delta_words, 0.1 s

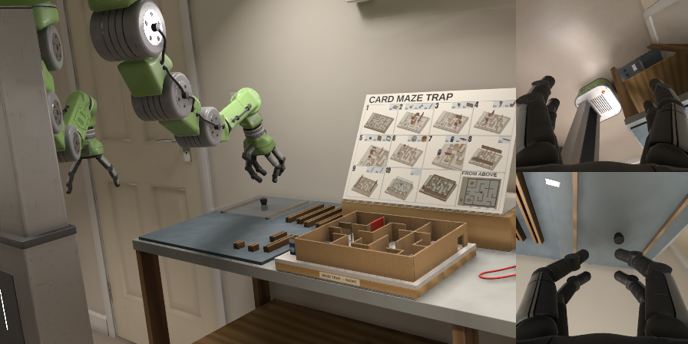R -1 342 1794, 19 92 35, -88 0 48, 35, tips 18 -25 146, 18 26 146, -18 26 146, -18 -25 146. L -557 325 1834, 0 100 0, 97 0 23, 126, tips 18 74 147, 18 -74 147, -18 -74 147, -18 74 147. Base. Camera 462, -2 18 98, 99 10 0

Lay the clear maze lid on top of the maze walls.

R left 17 down 16 away 40 tipaway 1 ccw 1 tipright 1 open 1t500500500i500500500m500500500r500500500 B500500500
